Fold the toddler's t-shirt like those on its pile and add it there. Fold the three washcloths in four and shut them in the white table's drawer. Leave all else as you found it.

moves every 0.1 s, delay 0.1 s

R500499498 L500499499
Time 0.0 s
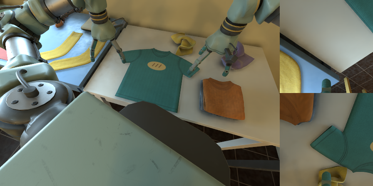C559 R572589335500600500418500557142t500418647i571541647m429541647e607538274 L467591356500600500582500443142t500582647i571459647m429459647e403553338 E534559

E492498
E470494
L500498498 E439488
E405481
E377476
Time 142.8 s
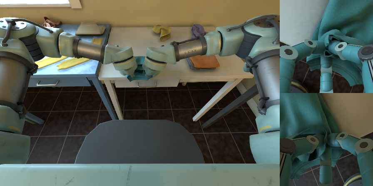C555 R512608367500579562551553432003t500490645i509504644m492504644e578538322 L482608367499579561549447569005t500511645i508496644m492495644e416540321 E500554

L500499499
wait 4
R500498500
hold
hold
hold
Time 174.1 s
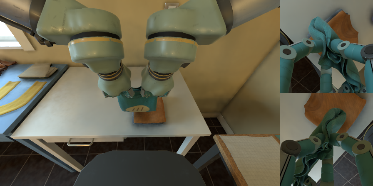C543 R511568322499588547501547412005t500492648i508506648m491507648e575486289 L482568322500588547499453588012t500516645i510494645m488493645e420486286 E500543

R499499488500499500500 L499499488 B509500499
R499499490 L499499490 B508500499
R500499491 L500499491 B507500500
R500499492 L500499492 B505500500
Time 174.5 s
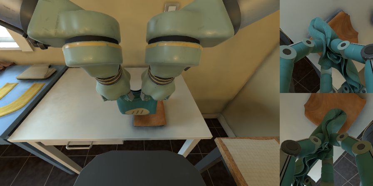C543 R510568320498588547502547412005t500492648i508506648m491507648e574485291 L481568320499588547498453588012t500516645i510494645m488493645e419485286 E500543

R500498493 L500498493e501497497 B504499500
R500498494 L500498494 B503500500
hold
B501500500
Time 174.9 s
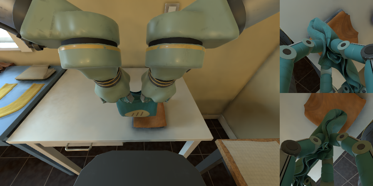C543 R510567318498588547502547412005t500492648i508506648m491507648e574485290 L481567317499588547498453588012t500516645i510494645m488493645e419483285 E500543

R499499498 L499499498
hold
hold
E500501
E500512
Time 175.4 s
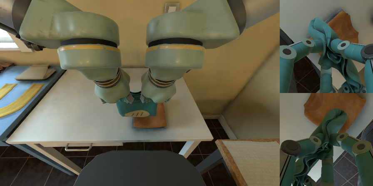C543 R510567318498588547502547412005t500492648i508506648m491507648e574485290 L481567317499588547498453588012t500516645i510494645m488493645e420483285 E500543

E500532
E500547
E500545
hold
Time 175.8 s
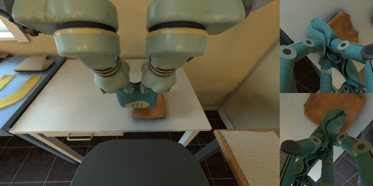C547 R510566319498588547502547412005t500492648i508506648m491507648e574483291 L481566318499588547498453588012t500516645i510494645m488493645e420482286 E500549

hold
hold
hold
hold
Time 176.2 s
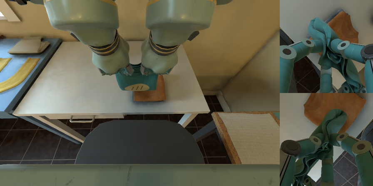C555 R512564317499588547501547412005t500492648i508506648m491507648e576481289 L483564317500588547499453588012t500516645i510494645m488493645e421479285 E500554

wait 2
R503499499499500500500 L503499499499500500500
R506499499497500500500 L506499499497500500500
R510499499494500500500 L510500499494500500500
R515500499492500500500 L515500499492500500500
R519500498490501500500 L519500498490501500500
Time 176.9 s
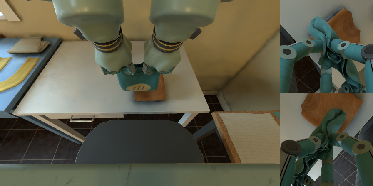C555 R514564317499590543501543410005t500492648i508506648m491507648e578482289 L486564317500590543499457590012t500516645i510494645m488493645e423480287 E500554

R523500498488501500500 L523500498488501500500
R523500498487501500500 L524500498487501500500
R523501498487500500500 L522501498487500500500
R519501498487500499500 L519501499487500500500
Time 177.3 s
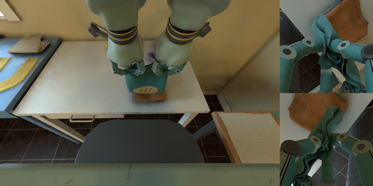C555 R522564316499595530500530405005t500492648i508506648m491507648e587485289 L493564316500595530500470595012t500516645i510494645m488493645e427482291 E500554

R515501499487500499500 L515501499487500500500
R508502500487501499500 L509502500487500500500
R504504501487501500500 L504504500487501499500
R501508502487500500500 L501508502487500499500
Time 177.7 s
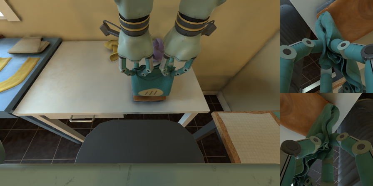C555 R526565316500599515500515401005t500492647i508506648m491507648e592489290 L498565316500599515500485599011t500516645i510494645m489493645e432486296 E500554

R500510504488500500500 L499511504488500500500
R500512506488500500500 L499512506488500500500
R499511507488500500500 L499511508488500500500
R499510510490500500500 L500509510490500500500
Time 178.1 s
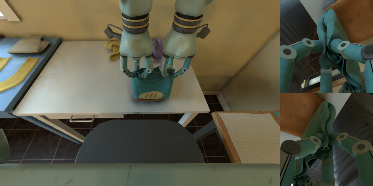C555 R527569317500600500499500400005t500492647i508507648m491507648e592494294 L498569317500600500500500600011t500516645i510494645m489493645e432491301 E500554

R499508512492500500500 L499508513492500500500
R500506517494500500500 L499506516494500500500
R500504520494500500500 L499505519494500500500
R500504523495500500500 L500504522494500500500
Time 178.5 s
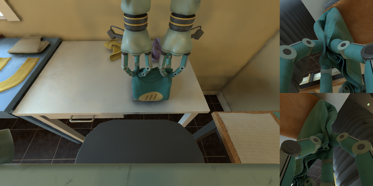C555 R527572322500599490500490401005t500492647i508507648m491507648e590498299 L498572322500599490500510599011t500516645i510494645m489493645e433497306 E500554

R500505524494500500500 L500505524494500500500
R500505524495500500500 L500505525495500500500
R499505523494500500500 L500505524495500500500
R499506522495500500500 L500506522495500500500
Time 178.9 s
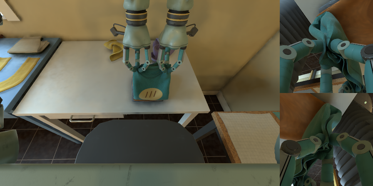C555 R527574330499598483500483402004t500492647i508507648m491507648e586501303 L498574330500598483500517598011t500515645i510494645m489493645e436501309 E500554

R499508520496500500500 L499508520495500500500
R500509519496500500500 L499510518496500500500
R500511518496500500500 L499511517496500500500
R500512517496500499500 L499512517496500500500
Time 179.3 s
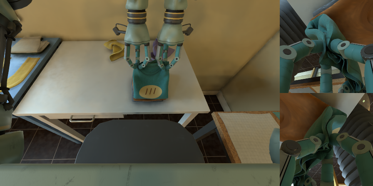C554 R528577342499597477500477403004t500492647i508507648m491507648e583505312 L500577342500597477500523597011t500515645i510494645m489493645e442505317 E500554

R499513517496500499500 L500513517496500500500
R499513516497500500500 L500514516496500500500
R499514516497500500500 L500514516497500500500
R500513515497500500500 L500512514497500500500
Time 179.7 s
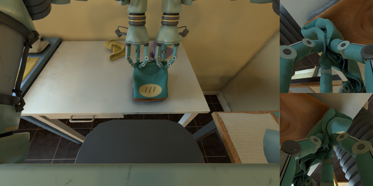C554 R528582348500596472500472404004t500492647i508507648m491507648e579509316 L500582348500596471500529596011t500515645i510494645m489493645e446511320 E500554

R500511513497500500500 L500510513497500500500
R500508510498500500500 L499508510
R500505506498500500500 L499506507498500500500
R500502503 L499503503
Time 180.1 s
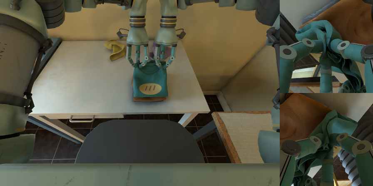C554 R528586353500595468500468405004t500492647i508507648m491507648e575514319 L500586353500595468500532595011t500515645i510494645m489493645e450516322 E500554

hold
hold
R499499499
hold
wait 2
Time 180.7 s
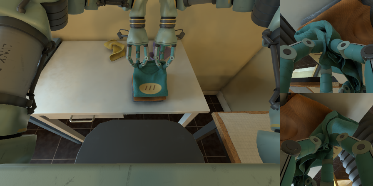C554 R528586354500595468500468405004t500492647i508507648m491507648e573515320 L500586354500595467500533595011t500515645i510494645m489493645e451518323 E500554

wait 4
R500501500 L499501500
R500503501 L499503501
R500507503499500500500 L499507503499500500500
R500510505 L500510505
R500513507499500500500 L500514507
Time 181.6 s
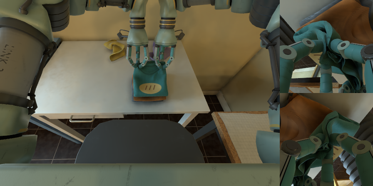C554 R528588354500595468500468405004t500492647i508507648m491507648e573516320 L500587354500594467500533594011t500515645i510494645m489493645e452519323 E500554

R499515509499500500500 L499515509499500500500
R499516509 L499516509
R500516509499500500500 L499516508499500500500
R500515508499500500500 L499516507499500500500
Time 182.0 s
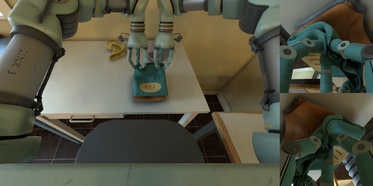C554 R528593357500594466500466406004t500492647i508507648m491507648e570520322 L500593358500594466500534594011t500515645i510494645m489493645e455524324 E500554

R500514506 L499515506
R500514505499500500500 L500514504
R500513503 L500513503
R499512502 L499512502
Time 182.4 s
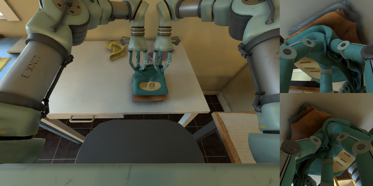C554 R529598360499594465500465406004t500492647i508507648m491507648e568525324 L500598360500594465501535594011t500515645i510494645m489493645e458529325 E500554

R499511501 L499512501
R499511502 L499511501500500500500
R500511501 L499510501
R500510501 L499510500
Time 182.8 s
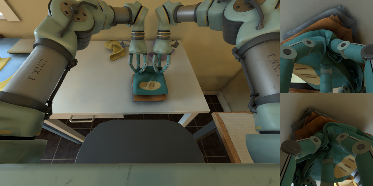C554 R528603362499593464500464407004t500492647i508507648m492507648e566529325 L500603362500594465500535594011t500515645i510494645m489493645e459533326 E500554

R500509500 L499509500
R500507500 L499507499
R500506499 L499505499t500498500m502502500
R500506499 Lt500497499i497502498m503502499
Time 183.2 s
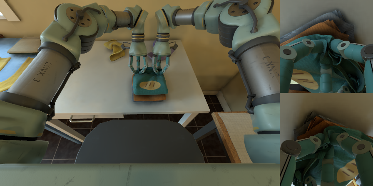C554 R528605363499593464500464407005t500491648i509507648m492508648e565531326 L500606363500593465500535593011t500515645i510494645m489493644e461535326 E500554

Lt500496499i496503498m504503498
Lt500496498i495504497m505504497
Lt500495498i494505497m506505497
Lt500494498i493505496m507505497
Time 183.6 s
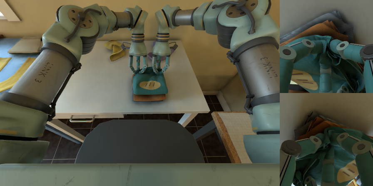C555 R527606358499593464500464407005t500492648i509507648m492508648e563532322 L498607359500594465500535594009t500514645i509493645m490493644e460537322 E500554

hold
hold
Li493506496m507505496
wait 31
R501504498 L500502497
R501503497 L500501496
R501502496 L500500495
R500501496 L499499495
R500499495 L499498494
R500498494 L499497494
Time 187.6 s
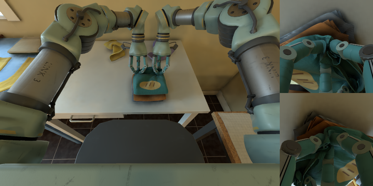C555 R527606358499593464500464407005t500492648i509507648m492508648e564531321 L498606358500594465500535594008t500514645i509494645m491493644e459536322 E500554

R500497494 L499496493t500494497
R500497494 L499495494
R500497494 L499495494
R500497495 Lt500496498i496503498m503503498
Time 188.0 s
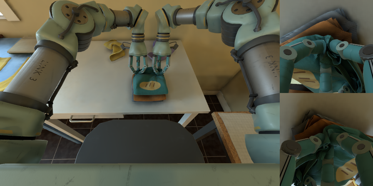C554 R528605361499593464500464407005t500492648i509506648m492508648e567530325 L500605361500593465501535593008t500514645i509494644m491494644e459534326 E500554

R500497496 L499497496t500499500i499502500m500501500
hold
hold
Lt500497499m502502500
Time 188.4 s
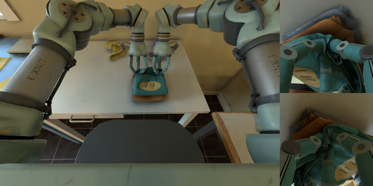C554 R528604360499593464500464407005t500492648i509506648m492508648e567529325 L500604360500593465500535593009t500515646i509494645m490494645e458533326 E500554

hold
Li498502499m502502499
hold
hold
hold
L499500497
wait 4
Rt500511494 L499499498
Rt500506496i491494494m508492494 Lt500499500i500500499m499500500
R500499499501500500500t500496498i501499497m498498497 Lt500503500i505498501m495498501
Rt500489499i508504499m491502499 L499498499501500500500t500505500i508496501m493496501
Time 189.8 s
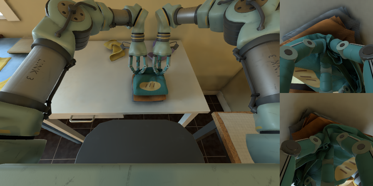C554 R528604360499593464500464407005t500491648i509506648m492508648e567529325 L500604360500593464500536593009t500515646i509494645m490494645e458533326 E500554

R500498500502500500500t500489499i510505499m490503499 L499498499502500500500t500505500i508496501m493496501
R500498500502500500500t500496500i505502501m494501501 L499497500t500504500
R500497500502500500500t500493500i508504500m492504500 L499498500502500500500t500510500i510495500m490495500
R500497500502500499500t500490500i509505500m491506500 L500498500502500500500m492496500
